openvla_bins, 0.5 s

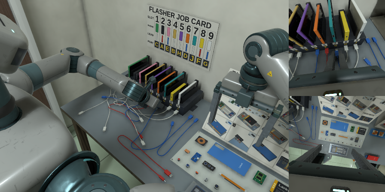R 261 96 612, 1 77 64, 77 40 -50, 128. L 77 46 1083, 47 26 84, 73 43 -54, 15. Base. Camera 756, -1 -77 -64

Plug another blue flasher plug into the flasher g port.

128 128 128 128 128 128 255 138 121 136 129 130 128 0 128 128 128
